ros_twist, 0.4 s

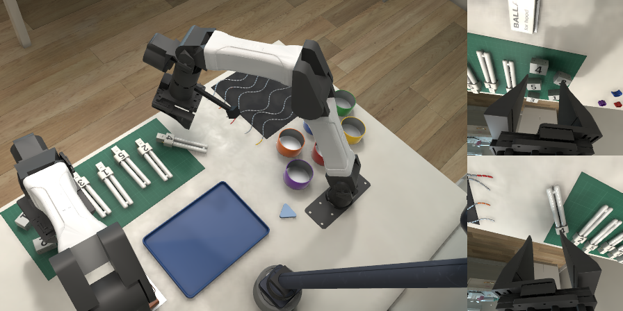R 439 -121 85, 17 6 -98, -53 85 -4, 52. L 368 260 78, 18 1 -98, 2 100 1, 60. Camera -43 332 965, 32 -44 -84, -68 -73 12

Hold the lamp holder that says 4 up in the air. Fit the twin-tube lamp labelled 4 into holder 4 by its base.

right_twist: {linear: {x: 0.008, y: 0.114, z: -0.041}, angular: {x: 0.04, y: -0.10, z: 0.32}}
right_gripper: {position: 0.052}
left_twist: {linear: {x: -0.010, y: -0.009, z: -0.024}, angular: {x: 0.01, y: -0.05, z: -0.02}}
left_gripper: {position: 0.060}
